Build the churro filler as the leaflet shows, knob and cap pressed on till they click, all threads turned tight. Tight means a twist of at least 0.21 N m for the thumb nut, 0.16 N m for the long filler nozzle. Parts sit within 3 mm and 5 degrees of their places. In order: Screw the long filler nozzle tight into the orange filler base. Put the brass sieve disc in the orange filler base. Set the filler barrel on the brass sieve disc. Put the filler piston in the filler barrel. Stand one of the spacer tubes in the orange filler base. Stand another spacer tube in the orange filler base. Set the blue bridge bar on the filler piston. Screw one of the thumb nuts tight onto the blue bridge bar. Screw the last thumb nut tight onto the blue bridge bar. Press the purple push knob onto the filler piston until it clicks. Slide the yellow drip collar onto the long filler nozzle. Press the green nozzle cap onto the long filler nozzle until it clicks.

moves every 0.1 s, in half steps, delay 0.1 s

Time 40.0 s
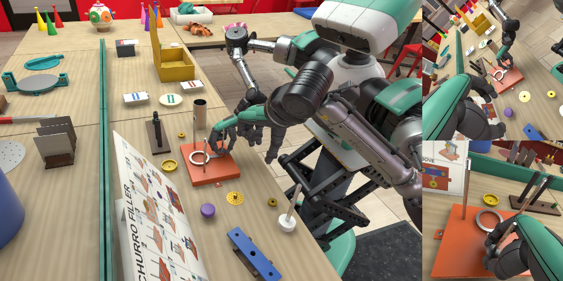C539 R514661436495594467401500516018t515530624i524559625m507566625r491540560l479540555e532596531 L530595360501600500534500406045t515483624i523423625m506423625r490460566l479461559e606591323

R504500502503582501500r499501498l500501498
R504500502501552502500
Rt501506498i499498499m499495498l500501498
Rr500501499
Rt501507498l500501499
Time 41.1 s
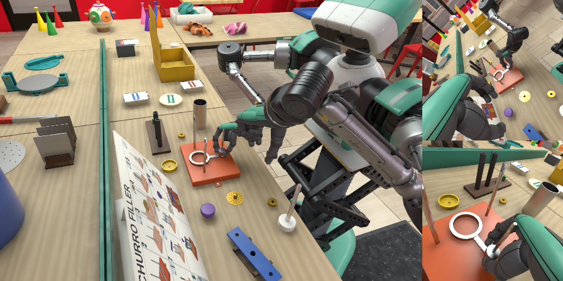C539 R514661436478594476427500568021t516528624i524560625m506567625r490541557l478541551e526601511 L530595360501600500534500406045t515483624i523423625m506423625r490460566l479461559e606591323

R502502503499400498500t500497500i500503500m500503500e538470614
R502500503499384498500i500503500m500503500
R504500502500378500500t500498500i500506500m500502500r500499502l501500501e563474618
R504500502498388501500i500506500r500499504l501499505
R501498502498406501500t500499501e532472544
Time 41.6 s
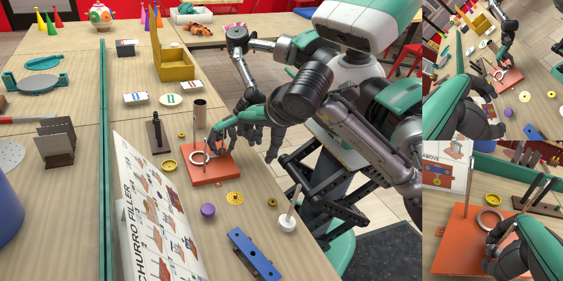C539 R515661436504595469400501490029t516525624i524566625m506571625r490541557l478541551e536594538 L530595360501600500534500406045t515483624i523423625m506423625r490460566l479461559e607591323

R501500502497420499500t500499501r500500506
R500500500497426499500l500500502
R498500501497434499500i500501501r500500504l500500502
R498498501497438499500
R500500500498440501500l500500502e474510471
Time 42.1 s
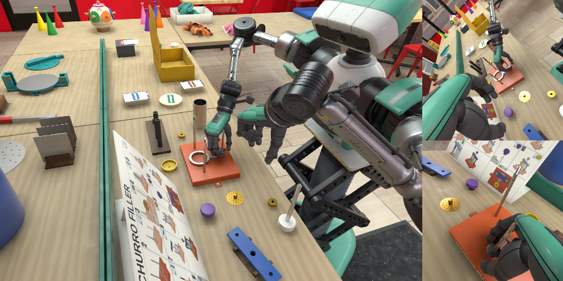C539 R515661436524595479432501427032t515523625i524570625m506571625r490540565l478540557e542588545 L530595360501600500534500406045t515483624i523423625m506423625r490460566l479461559e607591323

R503500498498440501500t500505500i500496500m500496500r500500501e470534464
R506502499500438500500t500506500i500493500m500495500
R504498500497446499500t500506500m500495500
R507500500497466499500t499500500i500493500m500495500
R505500501500494500500i500493500m500501500
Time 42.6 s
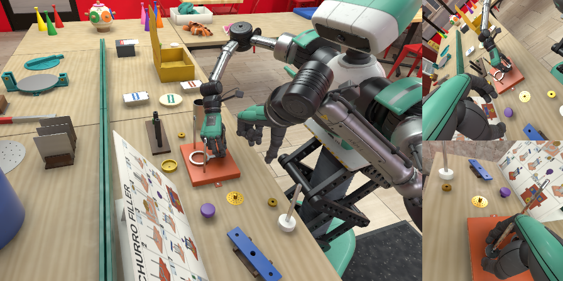C539 R515661437532595493477500403024t516527625i524565626m506567625r490540566l478540559e538593540 L530595360501600500534500406045t515483624i523423625m506423625r490460566l479461559e607591323

R504502502501528502500i500493499
R503502505503552501500i500493499m500501499
R505502504503562501500t500506499i499497499m500497499
R505502504500564500500t501510497i498495498m500494498r500500498l501500499
R505502504500564500500t501515496i498493497m500492498r500500497l501500497
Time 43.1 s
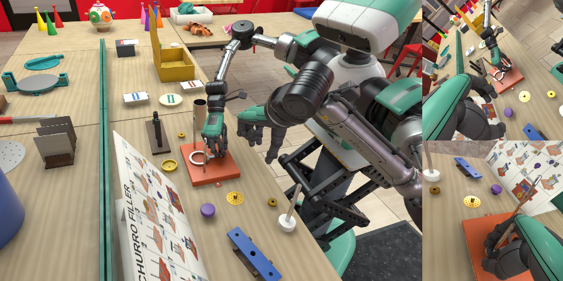C539 R515661436529595486455501411021t515527625i525559626m506567625r490540566l478540559e541591544 L530595360501600500534500406045t515483624i523423625m506423625r490460566l479461559e607591323

R504502502500566500500i498492497m500491497r500500497
R504502502501570502500r500500497l501500498
R504502502501574502500r500500497l500500498
R502502503500580500500t501511497i499494498r500500497l500500498
R502502503502596499500t502512497i499493498r500500497l500500498e447516431
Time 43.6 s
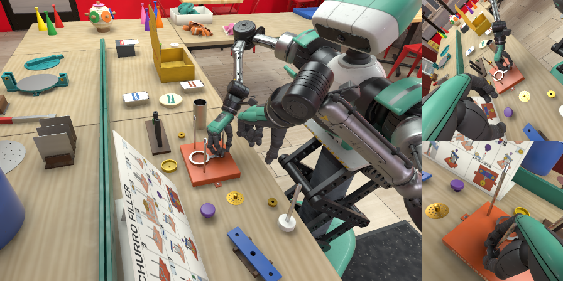C539 R515661436516595472412500452017t515530624i524558625m507567625r490540562l479540556e542593545 L530595360501600500534500406045t515483624i523423625m506423625r490460566l479461559e607591323

R502502503502614499500r500500497l500501498
R504500502501622502500l500501498e426524363
R504500502501618502500t500513496r500501498l500501498
R504500502503598501500e462530381
R504500502503570501500t501510497i499496498m499494498
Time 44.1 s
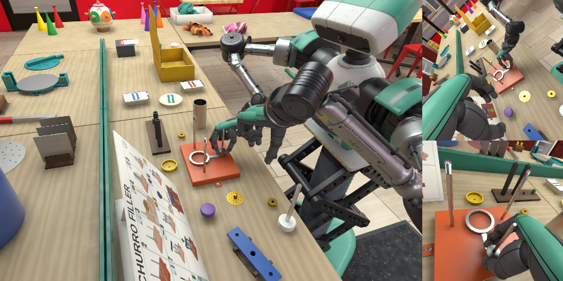C539 R514661436486594470410500544017t515529624i524557625m507566625r490540558l478541552e528599521 L529595360501600500534500406045t515483624i523423625m506423625r490460566l479461559e606591323

R505498504501538502500t501503500i500499500m500498500
R505500504500508500500t501500500i500501500m500501500r500499501l500500501
R505500504500476500500t501499500i500502500m500501500
R502500503500446500500t500498500i500502500m500502500e511476556
R502502503500414500500t500498500i500502500m500502500
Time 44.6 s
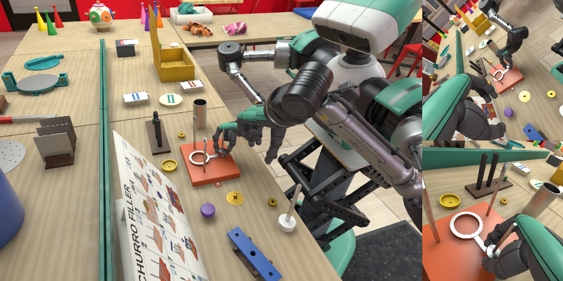C539 R514661436478594475425500566021t515528624i525559626m506568626r491540558l478541552e526602512 L530595360501600500534500406045t515483624i523423625m506423625r490460566l479461559e607591323

R502500503499390498500t500494500i500508500m500506500r500500502l500499501
R505500504499376498500i499511500m500504500l500500503e563474630
R502500503498378501500t500497500m500501500r499501504l500500503
R501498502498394501500r500500504l500500503e543470563
R501498502497412502500t500501500r500500504
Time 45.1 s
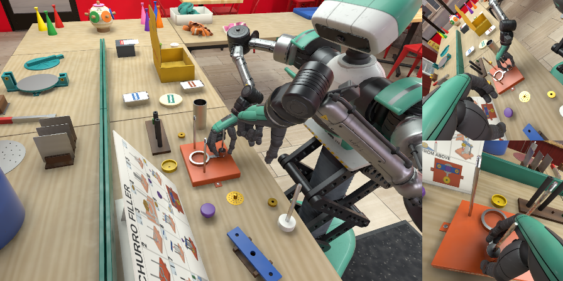C539 R515661436508595469402502481034t515522624i524570626m506573626r490540561l478541555e538595540 L530595360501600500534500406045t515483624i523423625m506423625r490460566l479461559e607591323

R501496502497422502500m500499500r500500502l500500502
R502500503497428499500r500500502l501499503
R499498503497434499500r500500502
R500498500497438502500
R502498499497440502500t500502500i500497500m500498500e473524469
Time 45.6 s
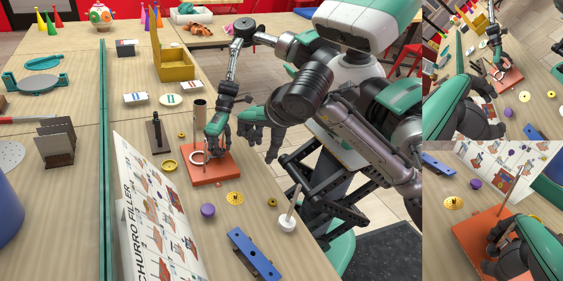C539 R515661437526595481437502423033t515523624i524571626m506571626r490540565l479540559e542589545 L530595360501600500534500406045t515483624i523423625m506423625r490460566l479461559e607591323

R503500498498438501500t500505500i500494500m500494500
R504500500499440498500i500494500
R504498500497458499500t500505500i500494500m500494500
R507500500t499500500i500494500m500494500
R505500501500514500500i500494500m500499500
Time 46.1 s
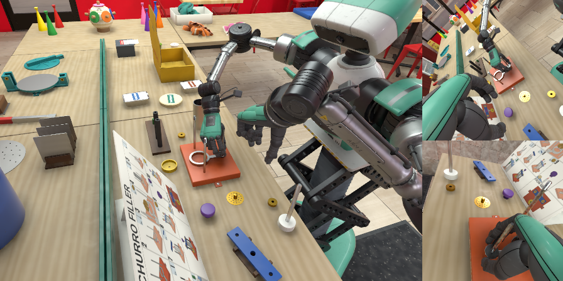C539 R515661437532594494481500402023t516527625i524564626m506565626r490540566l479539559e538594540 L530595360501600500534500406045t515483624i523423625m506423625r490460566l479461559e606591323

R505502504503542501500i500493500m500500499
R506504506503560501500
R505502504501564502500t501507498i499497498m500494498r500500499
R505502504500564500500t501512497i498495497m500491497r500500497l500500498
R505502504500566500500t502515496i498493497m499489496
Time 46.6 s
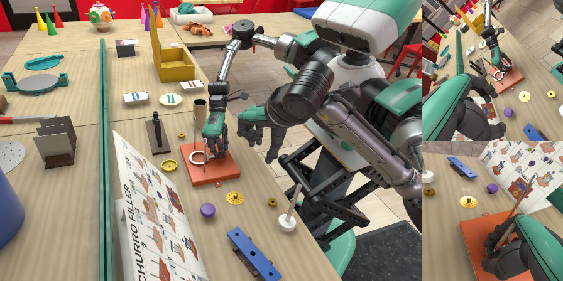C539 R515661436528595484449500414020t515527624i524558626m507566626r490540566l479539559e541591544 L530595360501600500534500406045t515483624i523423625m506423625r490460566l479461559e606591323

R505502504503570501500r500500497l501500497
R504502502503574501500t501513497r500500497
R504502502501580502500t500512497m500488496r500500497l501501498
R504502502501594502500r500500497l500500498
R504502502501610502500m500489496r500500497l500500498e435524403
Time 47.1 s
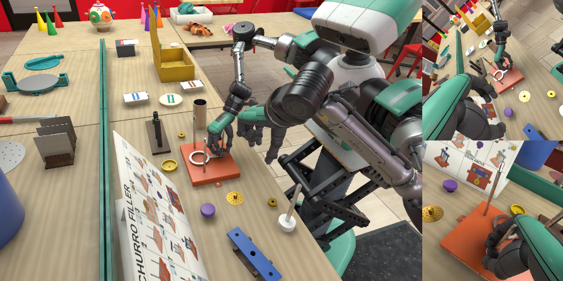C539 R515661436513595471408501461017t516530624i524558625m506565626r491540561l479540556e541594544 L530595360501600500534500406045t515483624i523423625m506423625r490460566l479461559e606591323

R504502502501620502500
R504500502501622502500r500501498l500501498e435528355
R505500501501604502500
R505500501503580501500
R506500503502546499500t499514496m499489496r499501499l500501498
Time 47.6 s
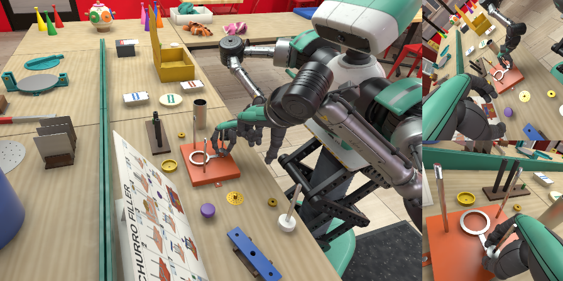C539 R514661436482594472416500555017t515529624i523557625m507565626r491540558l479541553e527601517 L530595360501600500534500406045t515483624i523423625m506423625r490460566l479461559e607591323

R506500503500518500500
R506500503500504500500
Rm499488495r500501499
R505500504t499511497i500496499m499489496
Rt500505499i500498500m500495499
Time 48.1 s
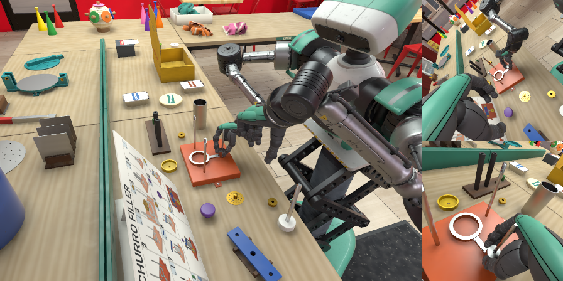C539 R513661436477594477430500571016t515530624i523557625m506565626r490541557l478542551e526604510 L529595360501600500534500406045t515483624i523423625m506423625r490460566l479461559e607591323

R505500504500496500500t500499500i500501500m501500500r500499501
R505500504500480500500t500499500m500501500e502486520
R505502504500456500500t500498499i499502499m500502499
R502502503499424498500t499498500i499502500
R502502503499398498500t499496500i499504500m500504500l500500501e539470616
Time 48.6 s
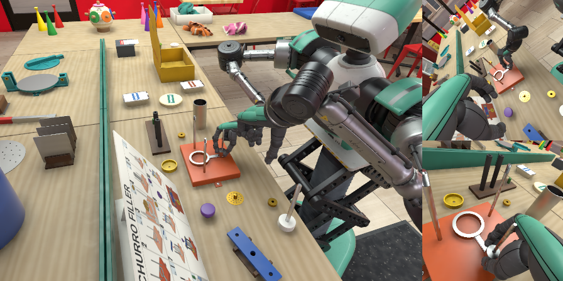C539 R514661436480595474421500561021t516528624i524559626m507567627r490541557l478542551e526601514 L530595360501600500534500406045t515483624i523423625m506423625r490460566l479461559e607591323

R503500505500384500500t500495501i500512500m500505500r500500502l500500503
R503498505498380501500t500497500m500503499r500501505l500499503e564472615
R502498503498390501500i501506500r500499505l501498505
R501498502498404501500r500500503l500499503e531472542
R501500502497416499500t500503500i500498500m500498500r500499505l501499505
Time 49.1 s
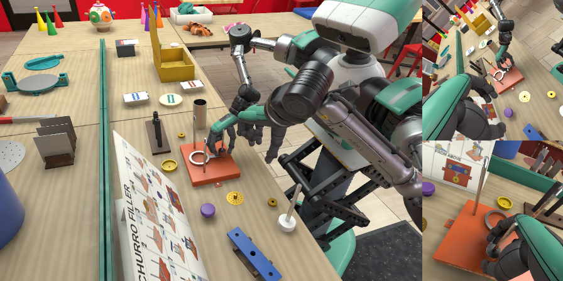C539 R515661436510595470404501472033t515523624i523571626m507571625r490541561l478540555e539594542 L530595360501600500534500406045t515483624i523423625m506423625r490460566l479461559e607591323

R499496503496426500500t500505500i500494500m500495500
R499496503494434501500
R499496503495456503500t500504500i500494500m500495500e484480479
R501498502497484502500t500503500i500494500m499500500
R504500502500516500500t500499500i500494500
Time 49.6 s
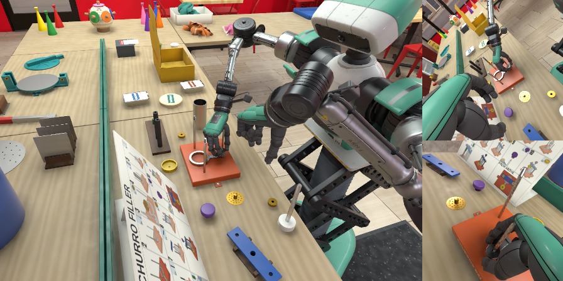C539 R515661436526594480438500422024t515527624i524565626m507567626r490540566l479539560e542589545 L530595360501600500534500406045t515483624i523423625m506423625r490460566l479461559e606591323

R505502501502542499500i500494500
R507502500503564501500t500504499i499498499m500497499e488528486
R507502500501578502500t500510498i499496498m500495498r500501498l500500498
R505502501498586501500t501514496i499494497m500492497r500500497
R503502501498598501500t501513496i499493497r500500497l500500497e447518429
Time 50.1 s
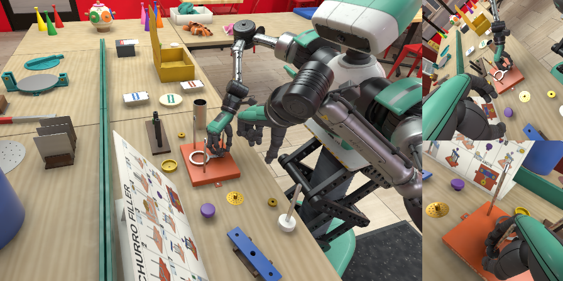C539 R515661436516595473412501452020t515529624i524561626m506567625r490540566l479539559e542592545 L530595360501600500534500406045t515483624i523423625m506423625r490460566l479461559e607591323

R501502502500612500500t501512497m500492498r500500497
R501502502501620502500i498494498r500500497l501501498e427520365
R501500502503616501500r500500497l501501498
R503500501503596501500r500500497l500501498
R504500502503572501500t501510497i499497499m500495498e479526415
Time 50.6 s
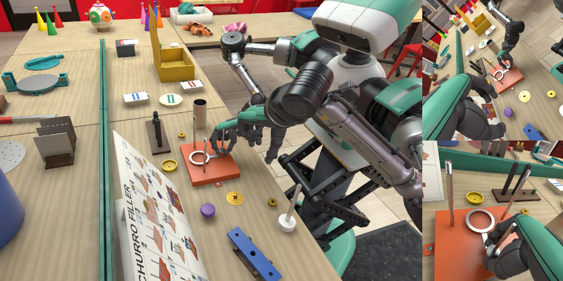C539 R514661436486594470410501543018t515529624i524559625m506566625r490540561l479540555e528598521 L530595360501600500534500406045t515483624i523423625m506423625r490460566l479461559e607591323

R502500503501540502500t501503499i500499499m500498499r500500501l500500501
R502500503500510500500t500499500i500501500m500501500
R504500502500478500500t500499500i500501500
R502500503500452500500t500499500i500502500m500502500
R502502503500420500500t500498500i500502500m500502500e523472588
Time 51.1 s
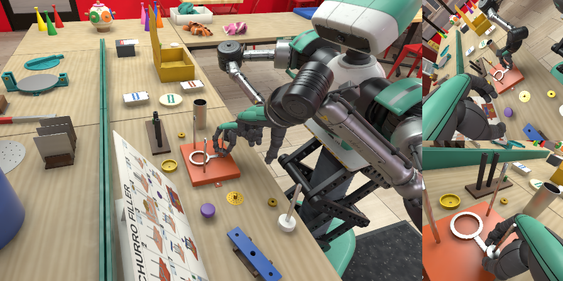C539 R514661436479594475425500566021t515528624i524560625m506568625r490540561l479540555e526601512 L530595360501600500534500406045t515483624i523423625m506423625r490460566l479461559e606591323

R502502503502396499500t500495500i500507500m500505500r500500501l500499501
R504500502500382500500t500494500i500508500m500503500r500500502l500499502e557472624
R504500502499382498500t500497500i500507500m500501500l500499503
R502500503497396499500r500500502l500500502e549476573
R502500503497410499500r500500502l500500502
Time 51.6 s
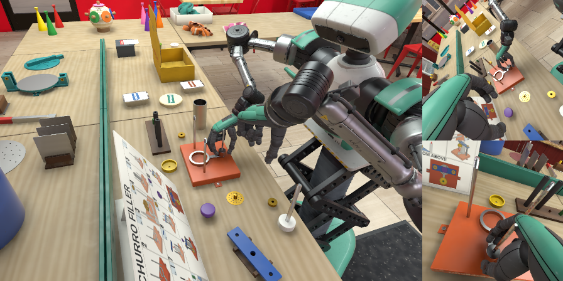C539 R515661436506595469401501485033t515522624i524569625m506572625r491540563l479539557e537594539 L530595360501600500534500406045t515483624i523423625m506423625r490460566l479461559e606591323

R501500502497418499500t500503501i500499501m500497500r500500503e508468509
R501500502497428499500t500505500i500497500m500495500
R498498501497440502500t500505500i500496500m500495500
R500498500497464502500t500506500i500495500m500499500
R503500501498490501500i500496500
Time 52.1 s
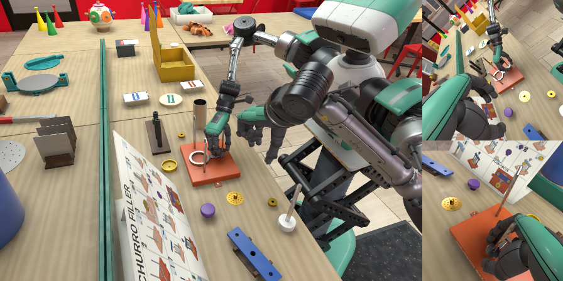C539 R515661436525595479434501425026t515526624i524568625m506568626r491540566l479539559e542588545 L530595360501600500534500406045t515483624i523423625m506423625r490460566l479461559e606591323

R505502501500520500500t500499500i500495500
R507502500502546499500t500499499i500495500
R507504500502568499500i500495500
R505504501500580500500t500504499i500499499m500498499
R504502500500588500500t501510498i499498498m500496498r500500498l500500499
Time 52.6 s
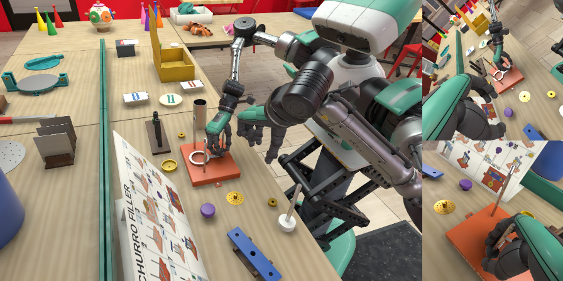C539 R515661436519595474419501442023t515527624i524561626m506568626r491540566l479539559e542590545 L530595360501600500534500406045t515483624i523423625m506423625r490460566l479461559e606591323

R503502501501602502500t501515497i498495498m500493498r500500497l501500497
R503502501501614502500t501514496e429518384
R503500501501620502500i499494499m500493498r500500497l501501497
R501500502501614502500i499494498r500500497e445526361
R501500502501592502500l500500498
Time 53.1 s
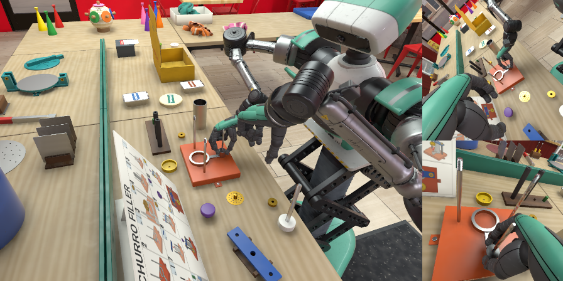C539 R514661436491594468404501529019t515530624i523561625m506567625r491540563l479540556e530595526 L530595360501600500534500406045t515483624i523423625m506423625r490460566l479461559e607591323

R502500503503564501500r499500497l500500498
R504500502502534499500
Ri499497499r500501497l500501498
hold
hold
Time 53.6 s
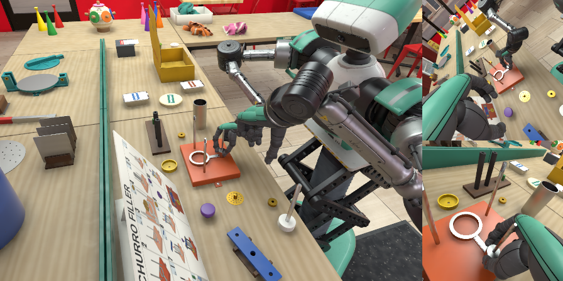C539 R514661436477595477430500571018t515530624i523560625m506567625r490540559l479540553e525601509 L530595360501600500534500406045t515483624i523423625m506423625r490460566l479461559e607591323

Rt500508498i500497499m500495498l500500499
R503500505500494500500t500502500i500499500m500499500l500500501
R503500505500478500500t500499500i500501500m500501500r500500501l500500501
R502500503500456500500t500499500i500502500m500502500e508480546
R502502503500426500500t500499500i500502500m500503500
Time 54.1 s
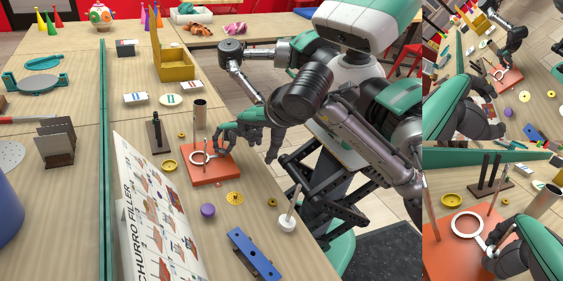C539 R514661436480595475423500564021t516528624i523561625m506567625r491541558l478541553e526600511 L530595360501600500534500406045t515483624i523423625m506423625r490460566l479461559e607591323

R502502503500404500500t499498500i500502500m500503500e535470609
R502500503500392500500t499496500i500507500m500503500r500499502l500499501
R504498502498388501500t499495500i500507500m500501500l500500502e559480611
R504500502497390499500i500506500l500500503
R504500502497394499500t500499500r500500502l500500503e536472546
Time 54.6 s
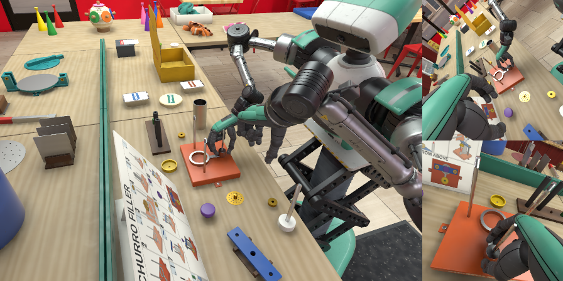C539 R515661436506595469401501483031t515523624i523569625m506571625r491540560l478540555e536594537 L530595360501600500534500406045t515483624i523423625m506423625r490460566l479461559e607591323

R501498502498410501500
R501496502497426502500r500500502l500500502
R503500501497438499500r500500502
R501500502497442499500t500504500i500498500m500496500r499500504l501499502
R500500500498444501500t500505500i500497500m500495500
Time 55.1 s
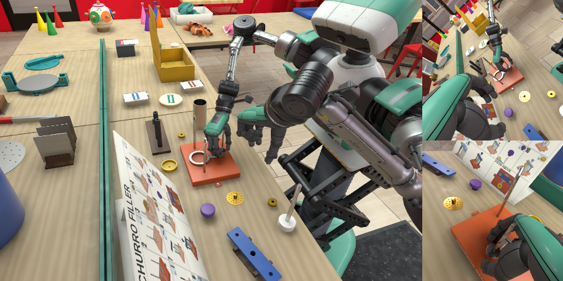C539 R515661437526595480436501423032t515523624i523570625m506571625r491540563l478540558e542587545 L530595360501600500534500406045t515483624i523423625m506423625r490460566l479461559e606591323

R502498499498450501500i500497500m500495500e473510469
R506500499498470501500t500504500i500497500m500495500
R507500500498496501500t500499500i500497501m500499500
R506500503500524500500i500497501
R506502503502544499500i500496500e498502497
